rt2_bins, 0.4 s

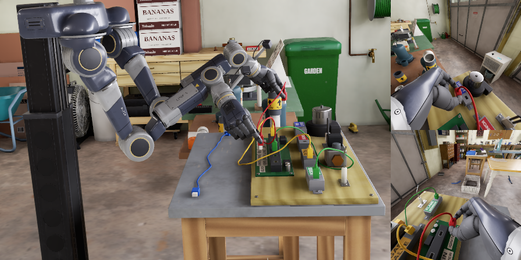R 555 -156 122, 60 -4 -80, -3 -100 3, 8, tips 15 30 124, 15 61 126, 7 45 63, -10 43 56, -22 42 51. L 646 232 175, 58 -13 -80, -24 -97 -2, 7, tips 14 -32 124, 15 -63 125, 6 -45 62, -10 -43 56, -22 -42 51. Base. Camera 549 -1758 556, -11 96 -24, 99 10 -5

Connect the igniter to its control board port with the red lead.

0 135 130 114 131 123 126 255 128 128 128 128 128 128 128 128 128 128 128 128 128 128 128 144 123 126 124 125 132 255 128 128 128 128 128 128 128 128 128 128 128 128 128 128 128 128 128 128
